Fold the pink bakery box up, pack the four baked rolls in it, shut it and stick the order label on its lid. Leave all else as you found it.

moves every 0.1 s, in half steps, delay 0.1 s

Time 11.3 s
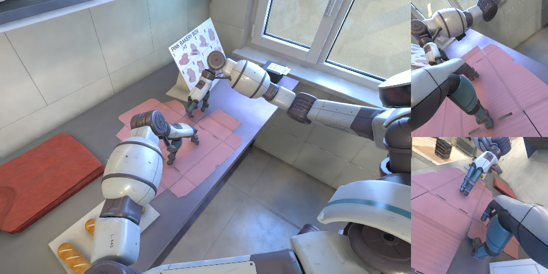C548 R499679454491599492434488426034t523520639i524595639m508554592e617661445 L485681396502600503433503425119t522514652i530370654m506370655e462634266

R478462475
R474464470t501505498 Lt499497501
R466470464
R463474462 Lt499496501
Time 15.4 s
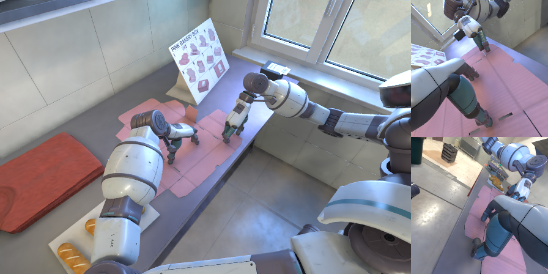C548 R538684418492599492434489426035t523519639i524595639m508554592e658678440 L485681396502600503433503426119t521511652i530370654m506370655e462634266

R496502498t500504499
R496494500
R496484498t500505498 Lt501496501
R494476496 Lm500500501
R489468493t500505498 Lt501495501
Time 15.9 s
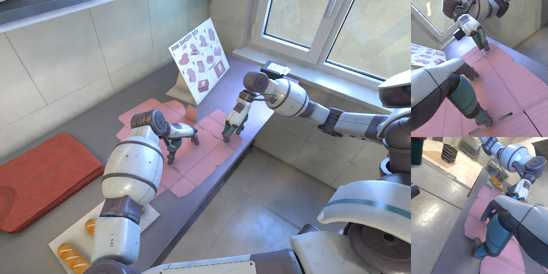C548 R538682418492599491434488426035t524519639i524595639m508554592e657678440 L485681396501600503433503426119t521511652i530370654m506370654e462634267

R487464489
R481460481 Lt501495501
R474460476t499505498
R468466468
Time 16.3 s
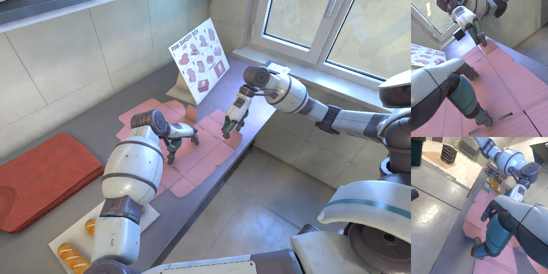C548 R536674417492599492434488426034t524520638i524595639m508554592e653675442 L485681396501600503433503426119t521511652i530370654m506370654e462634267

R463474462
R461482460
R461494458 Lm499500501
R461506458t500501501
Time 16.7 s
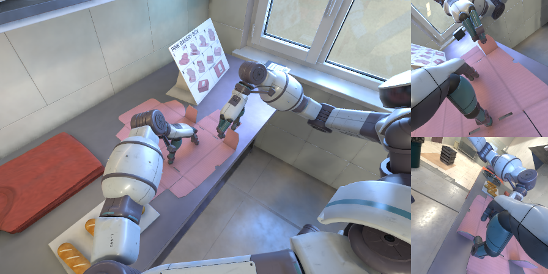C548 R530667409492599492434488426030t523524636i524595639m508554592e643674443 L485681396501600502433503426119t521510652i530370654m506369654e462634267

R461514460t500500501 Lt502496501
R466522466t500499501
R470528470t500499501
R474536474t500498501
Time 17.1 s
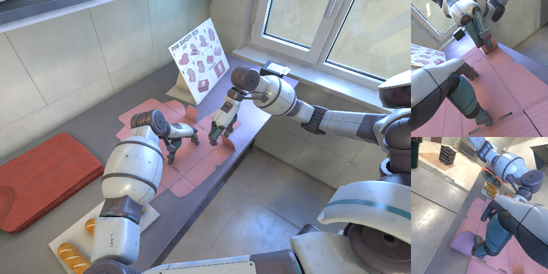C548 R522669401492599491434488426030t523524637i524595639m508554592e636676440 L485681396501600503433503426119t521510652i530370654m506369654e462634267

R476538478
R481540483
R487538489t500499501
R505500508t500498501
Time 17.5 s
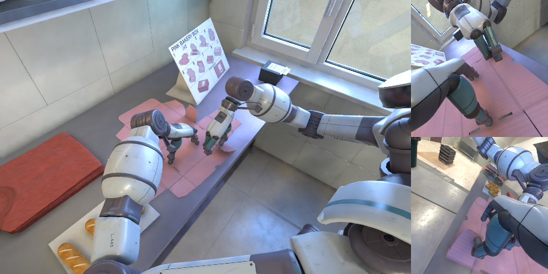C548 R518676395492599491434488426032t523522638i524595639m508554592e633679436 L485681396501600503433503426119t522510652i530370654m506370655e462634267

R524446530
R536416552t500499500
R538424562t500500499
R537452578
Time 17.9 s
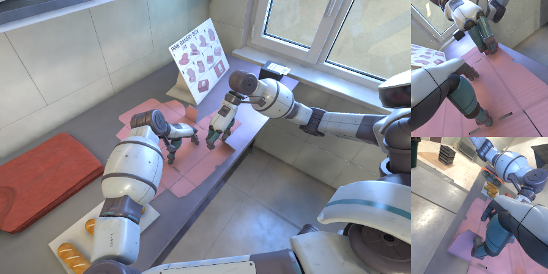C548 R522669400491599491434488426034t523521639i524595639m508554592e635676440 L485681396501600503433503426119t522511652i530370654m506370655e462634267

R538482596 Lt502496501
R537504608
R534512612
R523524611
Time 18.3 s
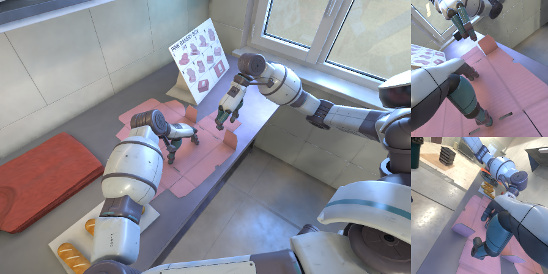C548 R530662419491599491434487426033t523521638i524595639m508554592e644670446 L485681396501600503433503426119t522511652i530370654m506370655e462634267

R509538610 Lm501500500
R499550608
R495554607 Lt503496501
R492564585 Lm500500501
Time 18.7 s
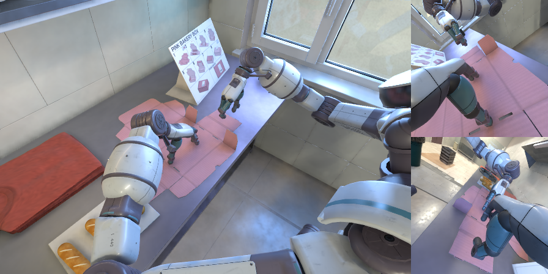C548 R533669442491599490434487426033t523521638i524595639m508554592e649668448 L485681396501600502433503426119t522511652i530370654m506370654e462634267

R488576555
R485568523
R488540505
R489516493 Lm499500501
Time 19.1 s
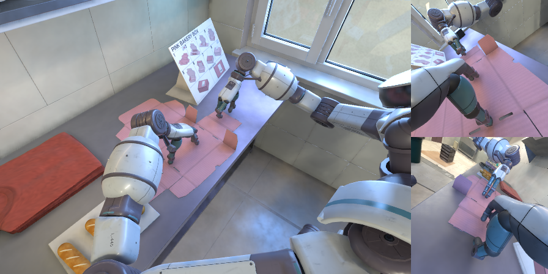C548 R532683455492599490434487426033t523521638i524595639m508554592e648669446 L485681396501600502433502426119t522511652i530370654m506370654e462634267

R487508487
R485506487 Lt502496501
R487506489
R491506493
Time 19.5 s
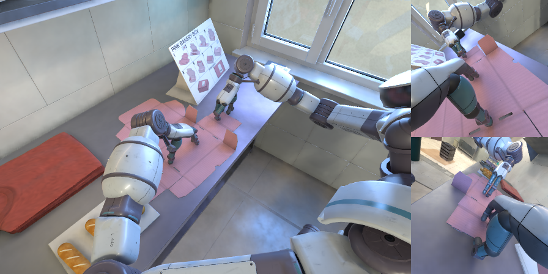C548 R530684453492599491434488426033t523521637i524595639m508554592e647670446 L485681396501600502433503426119t522511652i530370654m506370654e462634267

hold
hold
R496498496t501502500
R498488498
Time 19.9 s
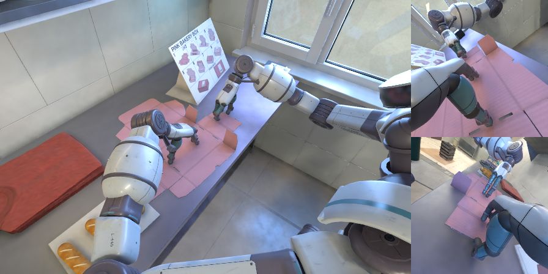C548 R529683453492599492434488426034t523520638i524595639m508554592e646670446 L485681396501600503433503426119t522511652i530370654m506370654e462634267

R496476498
R494466496t501503500
R491456493 Lm500499501
R489450489t500503499
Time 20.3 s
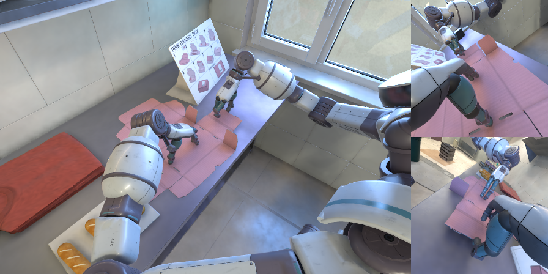C548 R529678453491599491434488426034t524520639i524595639m508554592e645668447 L485681396501600502433503426119t522511652i530370654m506370654e462634267

R485446483
R478442477
R472440472t500503499
R468438468t499500500
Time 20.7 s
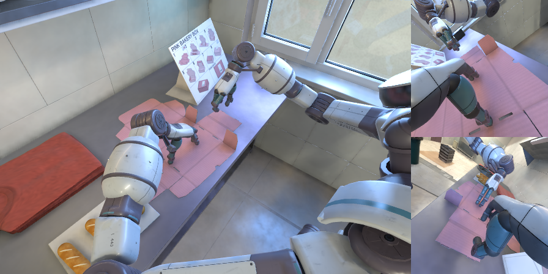C548 R526666449491599491434488426032t524522638i524595639m508554592e641665449 L485681396501600503433503426119t522511652i530370654m506370654e462634267

R463442460t500499500
R457446455
R453454449t500499500
R448462447
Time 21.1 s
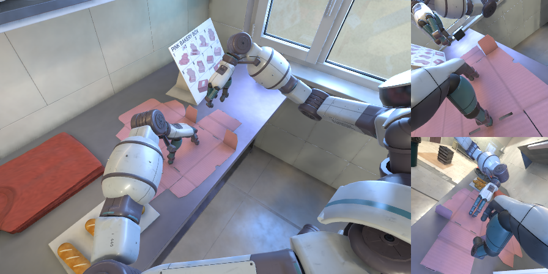C548 R518653440492599491434488426032t524522638i524595639m508554592e631660450 L485681396501600503433503426119t522511652i530370654m506370654e462634267

R448474445
R448486445
R451500449 Lm499500501
R455510453
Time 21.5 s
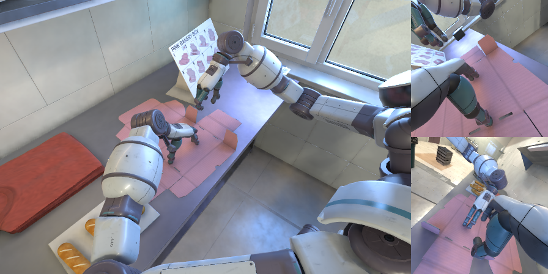C548 R507648428492599491434488426033t523521638i524595639m508554592e620658448 L485681396501600503433503426119t522511652i530370654m506369654e462634267

R457526455
R459528457
R474494474
R492456495
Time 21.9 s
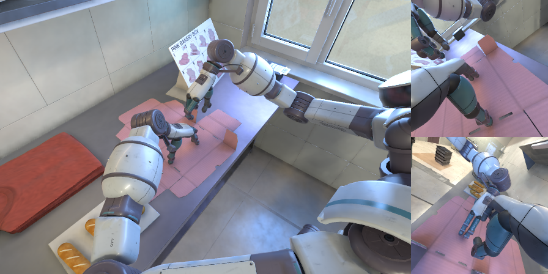C548 R499652418492599491434488426033t523521638i524595639m508554593e612660444 L485681396501600503433503426119t522510652i530370654m506369655e462634267

R500458504
R500486504 Lt502496501m500500501
hold
hold
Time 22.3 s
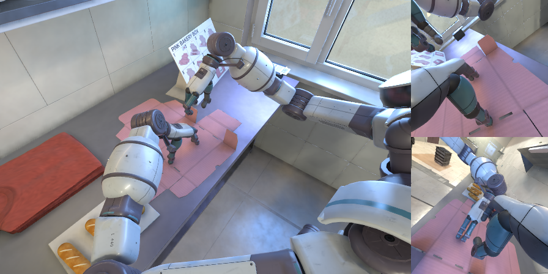C548 R499645418492599491434488426033t523521638i524595639m508554592e610657444 L485681396501600503433503426119t522510652i530370654m506369655e462634267

R498502502
hold
R496502502
R496504504
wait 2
